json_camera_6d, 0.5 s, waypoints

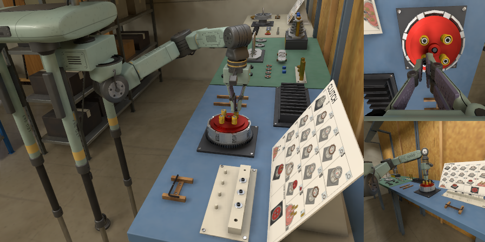R 195 -54 1037, 8 87 49, -94 -9 32, 6. Base. Camera 605, -8 -87 -49
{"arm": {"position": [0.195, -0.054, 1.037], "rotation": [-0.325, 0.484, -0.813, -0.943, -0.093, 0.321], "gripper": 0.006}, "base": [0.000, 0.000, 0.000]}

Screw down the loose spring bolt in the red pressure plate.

{"arm": {"position": [0.195, -0.054, 1.037], "rotation": [-0.691, 0.400, -0.603, -0.719, -0.288, 0.633], "gripper": 0.021}, "base": [0.000, 0.000, 0.000]}
